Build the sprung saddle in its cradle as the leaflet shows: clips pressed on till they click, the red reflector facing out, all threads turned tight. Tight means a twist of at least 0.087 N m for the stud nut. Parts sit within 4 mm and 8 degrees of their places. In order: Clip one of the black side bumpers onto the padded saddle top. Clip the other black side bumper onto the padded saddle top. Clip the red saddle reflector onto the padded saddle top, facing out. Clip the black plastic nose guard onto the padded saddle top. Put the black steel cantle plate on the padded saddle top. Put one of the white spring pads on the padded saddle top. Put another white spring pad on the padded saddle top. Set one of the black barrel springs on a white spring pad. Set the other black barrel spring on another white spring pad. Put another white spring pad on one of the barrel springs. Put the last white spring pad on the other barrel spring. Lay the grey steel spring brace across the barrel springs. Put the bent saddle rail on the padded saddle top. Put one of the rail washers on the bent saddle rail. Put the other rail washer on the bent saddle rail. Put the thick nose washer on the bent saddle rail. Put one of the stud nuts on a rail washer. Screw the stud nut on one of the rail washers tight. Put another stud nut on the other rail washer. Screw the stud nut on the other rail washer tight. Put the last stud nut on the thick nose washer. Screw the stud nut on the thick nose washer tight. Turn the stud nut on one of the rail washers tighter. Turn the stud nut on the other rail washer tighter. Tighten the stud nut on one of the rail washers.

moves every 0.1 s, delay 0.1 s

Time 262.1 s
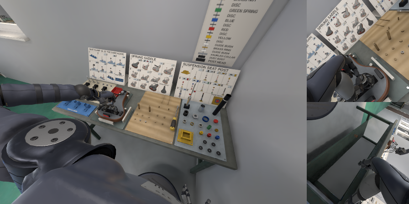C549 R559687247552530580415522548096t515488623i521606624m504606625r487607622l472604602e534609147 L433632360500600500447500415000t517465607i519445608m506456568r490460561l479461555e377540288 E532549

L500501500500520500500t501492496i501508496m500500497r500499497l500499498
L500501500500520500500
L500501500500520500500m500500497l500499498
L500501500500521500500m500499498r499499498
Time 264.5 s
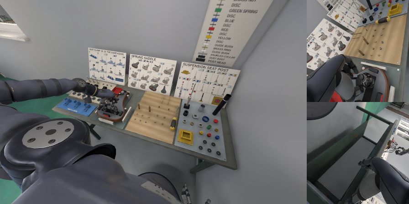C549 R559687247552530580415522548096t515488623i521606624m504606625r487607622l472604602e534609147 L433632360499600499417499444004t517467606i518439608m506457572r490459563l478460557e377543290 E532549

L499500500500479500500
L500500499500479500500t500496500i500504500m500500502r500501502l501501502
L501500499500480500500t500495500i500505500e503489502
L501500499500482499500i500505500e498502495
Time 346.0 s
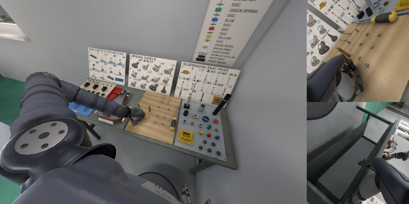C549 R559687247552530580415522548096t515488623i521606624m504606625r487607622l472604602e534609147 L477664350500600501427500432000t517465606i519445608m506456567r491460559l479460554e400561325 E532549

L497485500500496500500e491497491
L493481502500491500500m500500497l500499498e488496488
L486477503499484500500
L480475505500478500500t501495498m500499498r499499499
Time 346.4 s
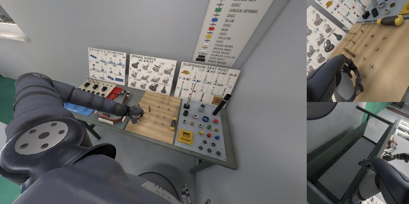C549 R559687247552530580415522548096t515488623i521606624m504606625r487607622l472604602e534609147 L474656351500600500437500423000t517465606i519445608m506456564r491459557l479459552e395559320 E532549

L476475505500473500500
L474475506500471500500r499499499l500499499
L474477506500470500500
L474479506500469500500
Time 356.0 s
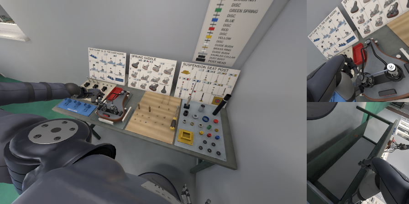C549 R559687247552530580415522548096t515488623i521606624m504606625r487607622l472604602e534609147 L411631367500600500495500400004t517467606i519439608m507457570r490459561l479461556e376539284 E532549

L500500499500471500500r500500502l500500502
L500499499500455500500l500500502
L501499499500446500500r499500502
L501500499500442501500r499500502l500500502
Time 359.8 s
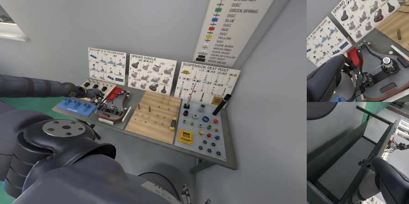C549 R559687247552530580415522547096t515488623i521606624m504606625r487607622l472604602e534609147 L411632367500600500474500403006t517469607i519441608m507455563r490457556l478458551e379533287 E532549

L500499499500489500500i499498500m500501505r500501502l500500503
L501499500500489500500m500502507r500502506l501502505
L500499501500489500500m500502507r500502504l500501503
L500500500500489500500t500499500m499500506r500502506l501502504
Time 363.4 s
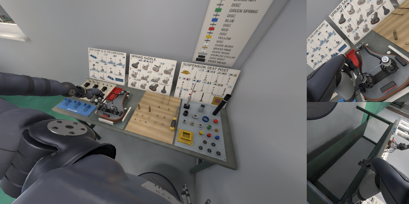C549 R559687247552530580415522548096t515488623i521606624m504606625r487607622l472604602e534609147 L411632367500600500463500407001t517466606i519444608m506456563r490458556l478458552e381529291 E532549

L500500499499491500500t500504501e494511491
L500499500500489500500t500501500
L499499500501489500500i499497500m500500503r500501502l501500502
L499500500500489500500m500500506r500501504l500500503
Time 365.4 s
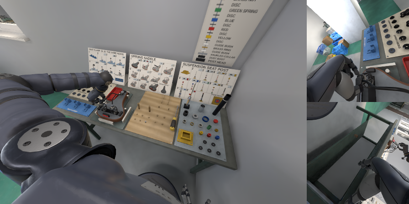C549 R559687247552530580415522547096t515488623i521606624m504606625r487607622l472604602e534609147 L411632365500600501599500514001t517466607i519445608m506457574r490460566l478461559e388555312 E532549

L500501500499543500500t501495497i501504497m500500497r500499498l501499498
L500501500499554500500t501491496i501506496r500500497e479489466
L500501501500557500500t500492496i501507496m500500497l501499497
L500500502500559500500t500492497i502508496m500500497r500500497
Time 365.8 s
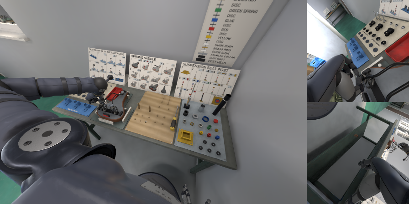C549 R559687248552530580415522548096t515488623i521606624m504606625r487607622l472604602e534609147 L410632366500600500584500445000t518465606i519444608m507456571r490460563l479460557e380550299 E532549

L500500501500559500500m500500497r500500497l500500498
L500500501500557500500m500500497r500500497l500500498e490482463
L501501501500553499500
L501501501500540499500i500508495m500500497r500500497l500499498
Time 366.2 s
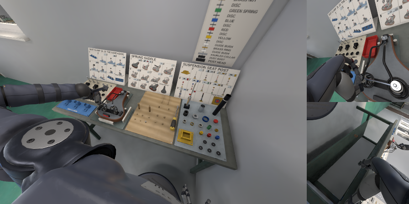C549 R559687247552530580415522547096t515488623i521606624m504606625r487607622l472604602e534609147 L411632367499600499516500401000t518465606i520445608m507456568r490460560l479460555e376542285 E532549

L500501501501524500500
L500500501501514500500
L500500500500511499500m500500497r500499498l500499498
L500501500499512499500t500495498i501507496
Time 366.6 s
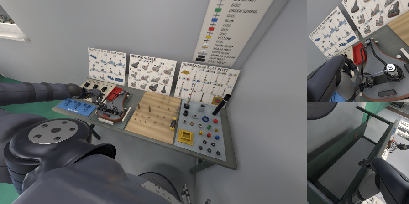C549 R559687247552530580415522548096t515488623i521606624m504606625r487607622l472604602e534609147 L411632367499600500490500401000t517465606i519444608m507456566r490460558l479459553e377538284 E532549

L500501500500512500500t500497499i501505497m500499498
L500501500500512500500r499498500
L500501500500512500500t500495498i501506496r499498500e508485512
L500501500500511500500t501495498i502507496r499498499e508487512
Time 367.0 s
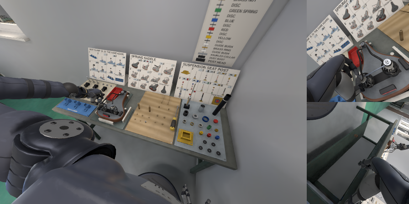C549 R559687247552530580415522548096t515488623i521606624m504606625r487607622l472604602e534609147 L411632367500600500469500405000t517465606i519445608m507455563r490458557l478458551e380531289 E532549

L499500501500507500500t501494497
Lt501493497i502508495
hold
Lt500495498i500506496m500499499
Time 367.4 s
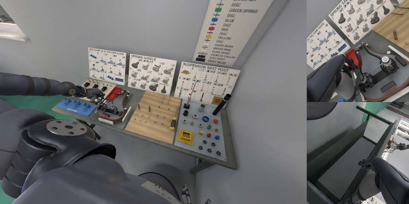C549 R559687247552530580415522548096t515488623i521606624m504606625r487607622l472604602e534609147 L411632367500600500464500407000t518465606i520445608m507455563r490457556l478458551e381529291 E532549

Lt500497499i499504497
Lm500500501r500500501
Lt500496498i500505497
Lt500497499i501504498
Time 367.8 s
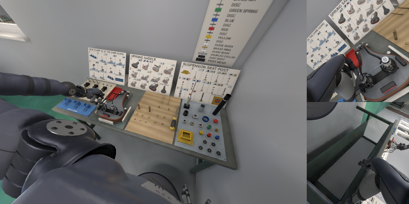C549 R559687247552530580415522548096t515488623i521606624m504606625r487607622l472604602e534609147 L411632367500600500464500407001t517466607i519445608m507455564r490457557l478458551e381529291 E532549

Lt500496498i501505497
Lt500495498r500500499
Lt500496498m500500499
Lt500495498
Lt500494497i501506496
Lt500493497i501507496
hold
Lt500494497
Lt500498499i500503499
L500501500500501500500t500501500i500499500
L500501499500498500500t500502500i500498500e497506496
L500501499500493500500t500504501i500496500e494510491
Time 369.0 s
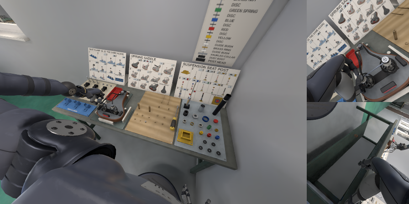C549 R559687247552530580415522548096t515488623i521606624m504606625r487607622l472604602e534609147 L411632367500600500463500407001t518466606i519445608m507455563r490457557l478458551e380530290 E532549

L500500500500489500500t500502500
L500499500500488500500t500499500m500500501r500500501
L500499500500489500500i499498500m500501505r500502504l500502504
L501499500500489500500m500500506r500501504l500501503
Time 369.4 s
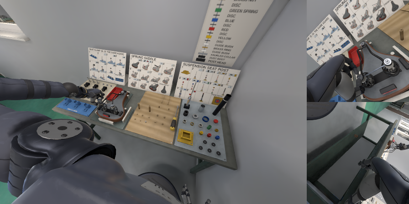C549 R559687247552530580415522547096t515488623i521606624m504606625r487607622l472604602e535609147 L411632367500600500476500403005t518468607i519441608m507455563r490457557l478458551e378535287 E532549

L500499500500489500500m500500506r500503504l501502506
L500500500500489500500i500499500m500500506r500502504l501501504
L500500500500489500500m500501504l501501504
L500499500500486500500m500501503
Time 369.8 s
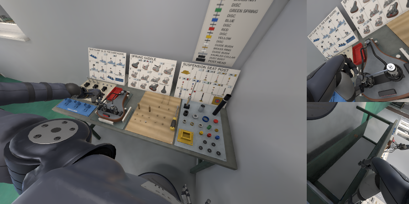C549 R559687247552530580415522548096t515488623i521606624m504606625r487607622l472604602e534609147 L411632367500600500494500400004t518467607i518439608m507456571r490461563l479461557e376539284 E532549

L500500499500471500500m500500502r500500502l500500502
L500500499500454500500
L501499499500445500500r500499501
L501499499500442500500r500499501
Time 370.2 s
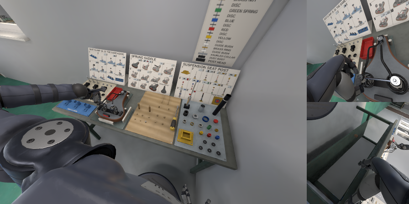C549 R559687247552530580415522548096t515488623i521606624m504606625r487607622l472604602e535609147 L411632367500600500534500406004t518467607i518439608m507457574r490461565l478461559e376544286 E532549

L501500499500441501500
L501501498499441501500t500497500i500504500
L501502498499443500500t500495500i501505500
L502502498499447500500i501505500
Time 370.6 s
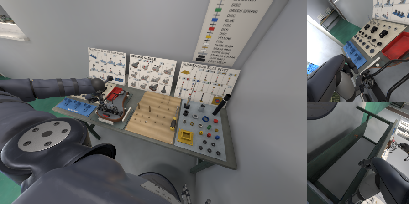C549 R559687247552530580415522547096t515488623i521606624m504606625r487607622l472604602e534609147 L411632366501600501597500475002t517466607i518441608m507456574r490460566l478461560e385553307 E532549

L502501499499465501500t500501499i501505499
L500501500498488500500i500503500
L499501500499517500500t500500498i500503498l500500499
L499501500499541500500t501496498i501505497m500500497r500500497l501500497
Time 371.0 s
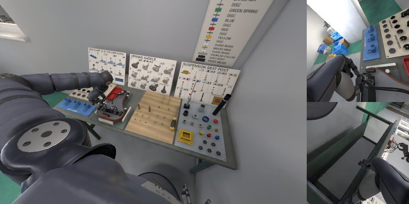C549 R559687247552530580415522547096t515488623i521606624m504606625r487607622l472604602e534609147 L411632366500600500599500512000t517466606i519445608m507456574r490460566l478461560e387554311 E532549

L500500500500554500500t501494498
L500500500500558500500t501493497i501506497m500500497r500500497e478487458
L500501501500559500500t501492496i501507496m500500497r500500497l501500497
L500501501500559500500i501508496m500500497
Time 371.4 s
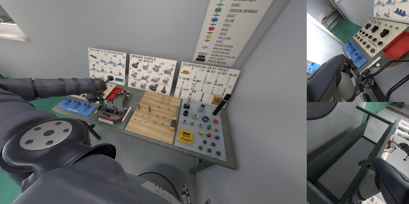C549 R559687247552530580415522548096t515488623i521606624m504606625r487607622l472604602e534609147 L410632366500600500579500438000t517466606i519445608m507456571r490460563l479461557e379549295 E532549

L500501501500557500500t501491496m500500497r500500497
L501501500499554500500m500500497r500500497l500500498
L500501500500542500500m500500497l500500498
L500501500501526499500
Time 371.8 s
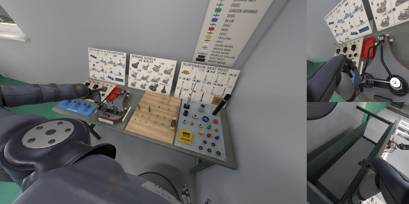C549 R559687247552530580415522548096t515488623i521606624m504606625r487607622l472604602e534609147 L411632367499600499518499402000t517465607i519445608m507456568r490460560l479461554e376542285 E532549

L500501500501515499500m500500497r500499498l500499498e501493499
L500501500500512500500
L500501500500513500500
L500501500500513500500m500499499r500499499l500499499
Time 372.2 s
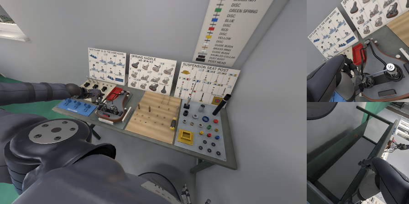C549 R559687247552530580415522548096t515488623i521606624m504606625r487607622l472604602e534609147 L411632367500600500487500401000t517465607i519445608m507456564r490460557l479460552e377537285 E532549

L500501500500513500500
L500501500499513500500e508485513
L500500501500510500500t501495497i501505498
L500500501500506500500t500499500i500501500
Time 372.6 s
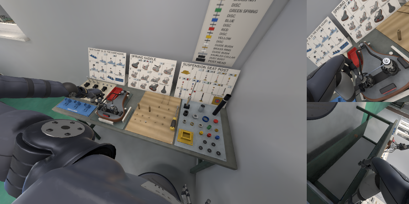C549 R559687247552530580415522548096t515488623i521606624m504606625r487607622l472604602e534609147 L411632367499600500466500406000t517465607i519445608m507455563r490459556l478459551e380530290 E532549

L499501500500501500500t500501500i500499500m500501500
L499501500500495500500t500503500i500497500
L499500500500491500500t500504501i500496500e499502498
L500500500500490499500t500502500
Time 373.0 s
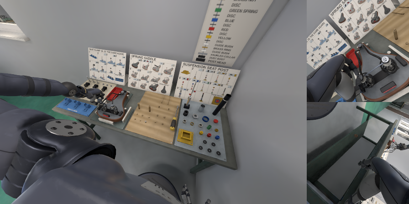C549 R559687247552530580415522548096t515488623i521606624m504606625r487607622l472604602e534609147 L411632367499600500468500405002t517467607i519443608m507456563r490459556l478459551e380530290 E532549

L500499500500490500500t500499500i499497500m500500505r500502503l500501501
L500499500500490500500m500500506r500501506l500502505
L500499500500489500500m499499507r500501505l500501504e496508494
L500500500500489500500m499500506
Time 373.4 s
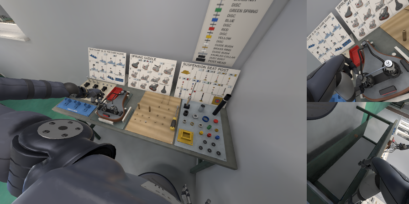C549 R559687247552530580415522548096t515488623i521606624m504606625r487607622l472604602e535609147 L411632367500600500482500402004t517467607i518440608m507456568r491460560l478461554e378535286 E532549

L500500500500490500500m500500502r500500502l500499503
L500500500500490500500m500500502
L500500499500490500500m500500502r500500502
L500500499500478500500r500500502l500500502
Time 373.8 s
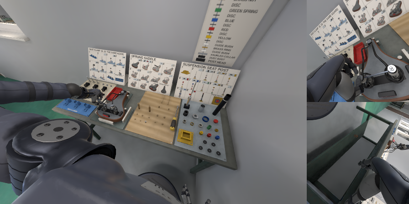C549 R559687247552530580415522547096t515488623i521606624m504606625r487607622l472604602e534609147 L411632367500600500496500400004t517467607i518439608m506456571r491460563l478460557e377537285 E532549

L500500499500459500500m500500502r499500503l501501502
L500499499500446500500
L500499499500441501500
L501500499500441501500
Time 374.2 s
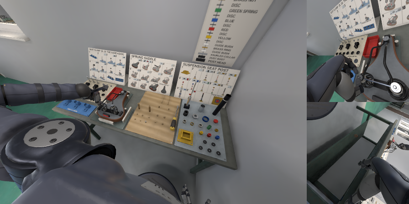C549 R559687247552530580415522548096t515488623i521606624m504606625r487607622l472604602e535609147 L411632366501600500547500412004t517467607i518439608m506456574r490460566l479461559e377544289 E532549

L501501499499441500500i500501500
L501501498499442500500t501495500i501505500
L502501498499445501500
L502501499499459501500i500505500
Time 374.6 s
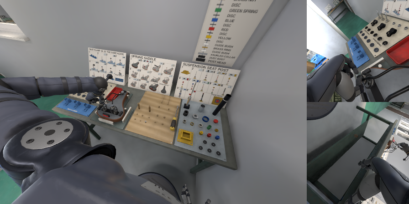C549 R559687247552530580415522547096t515488623i521606624m504606625r487607622l472604602e534609147 L411632366500600501599500489001t517466607i518442608m506456574r490460566l479461560e386554310 E532549

L501501499499480500500t500502499i500505500
L499501499499509500500t500501498i500502499
L499501500499536500500t500498497i501504497m500500498r500499498l500500499
L500501501499551500500m500500497r500500497l500500497
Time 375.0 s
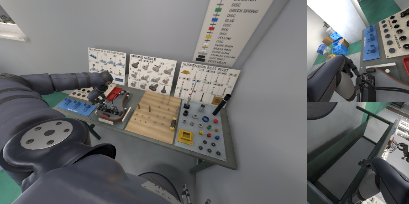C549 R559687247552530580415522547096t515488623i521606624m504606625r487607622l472604602e534609147 L411632366499600501600500501001t517466606i519445608m506456574r490460566l479461560e386553309 E532549

L500501501499557500500t501495498i501504498m500500497e480484463
L500501501500559500500t501495498i501505498m500500497r500500497
L500501501500560500500t501494498i501506498m500500497r500500497l501499498
L500501501500559500500t501493497i501506497m500500497l501499498
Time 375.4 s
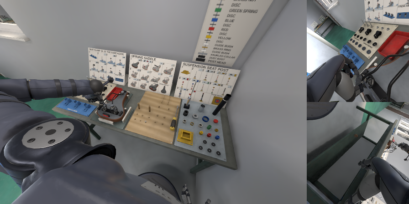C549 R559687248552530580415522548096t515488623i521606624m504606625r487607622l472604602e534609147 L410632367500600500568500427000t517466606i519444608m506456570r490460562l478461557e378545293 E532549

L501501501499559500500i501507497m500500497r500500497l501499498e494479471
L501501501500546500500
L500500500501526499500t501492496i501508496m500500497r500499497l500500498
L500501500500513499500
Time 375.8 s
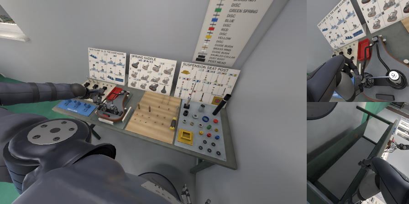C549 R559687247552530580415522547096t515488623i521606624m504606625r487607622l472604602e535609147 L411632367499600500502500400000t517466607i519445608m507456567r490460560l479460554e377538285 E532549

L500501500500510500500t502492496m500500497r500499498l500499498
L500501500500509500500
L500501500500509500500
L500501500500509500500m500499499r500499499l500499499
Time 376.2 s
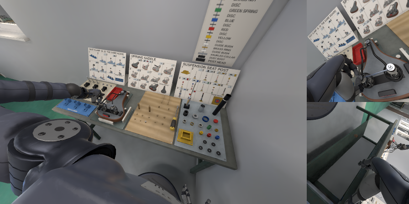C549 R559687247552530580415522548096t515488623i521606624m504606625r487607622l472604602e534609147 L411632367500600500487500401000t517466607i519445608m507456564r490459557l478459552e378535287 E532549

L500501500500508500500
L500501500500508500500
L500501500500509500500r500499499l500500499e505490508
L501501499499510499500e508487512
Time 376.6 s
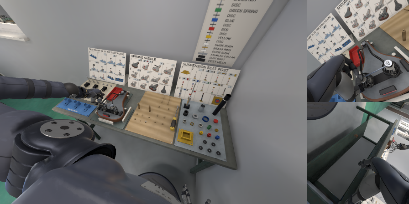C549 R559687247552530580415522548096t515488623i521606624m504606625r487607622l472604602e534609147 L411632367500600500474500403001t517466607i519445608m507455563r490458557l478458551e380530290 E532549

L501501499499509499500e511483516
L500501500501506500500e510486514
hold
hold
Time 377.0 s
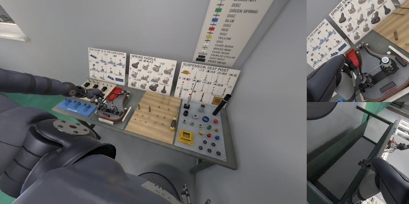C549 R559687247552530580415522548096t515488623i521606624m504606625r487607622l472604602e534609147 L411632367500600501464501407001t517466606i519445608m507455563r490458556l478458551e383525294 E532549

hold
hold
L499500501499501501500t502494497i501505497
L500500500t500498499i500502499e493511491
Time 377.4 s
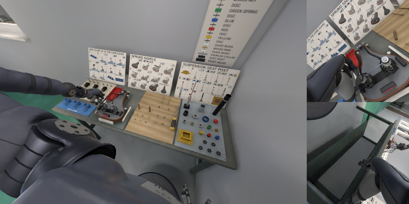C549 R559687247552530580415522548096t515488623i521606624m504606625r487607622l472604602e534609147 L411632367500600501464501407001t517466606i519445608m507455563r490458556l478458551e383526294 E532549

L501500498499498499500t500501500i500499500e487519481
L500500499500493499500t500503500i500497500e486525479
L499501500500490500500t500504500i500497500
L499500501501490501500t500501500
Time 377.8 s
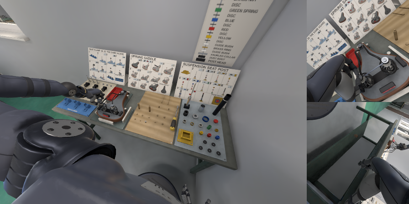C549 R559687247552530580415522547096t515488623i521606624m504606625r487607622l472604602e535609147 L411632366500600499467500406002t517467606i519444608m507455563r490458556l478458551e379532288 E532549

L500499501500490501500t500499500i499497500m500501504r500500503l501501503
L500499500500490500500m500502507r500501504l500501503
L500500499500490500500m500502508r500502507l501502506
L500500500500490500500m500500506l500501504
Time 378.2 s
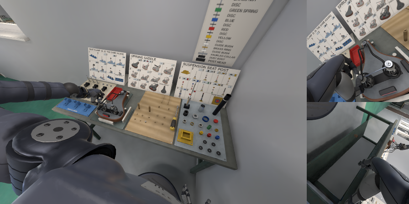C549 R559687247552530580415522547096t515488623i521606624m504606625r487607622l472604602e534609147 L411632367500600500484500401004t517467606i518440608m507457568r490458559l478459553e377538284 E532549

L500499500500490500500t501500500r500500504l500500503
L500500500500490500500m500500502r500500502l500500502
L500500500500489500500m500500502r500500502
L500500499500476500500r500500502
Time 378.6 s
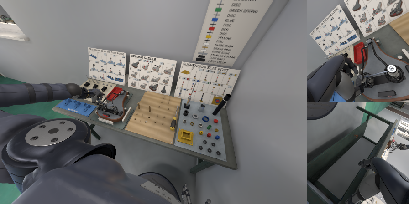C549 R559687247552530580415522547096t515488623i521606624m504606625r487607622l472604602e534609147 L411632367500600500499500400004t518467606i518439608m507457572r490459564l478460558e376541283 E532549

L500499499500460500500r500500502l500500501
L500499499500449500500
L500499499500443500500
L501500499500441501500l501501501
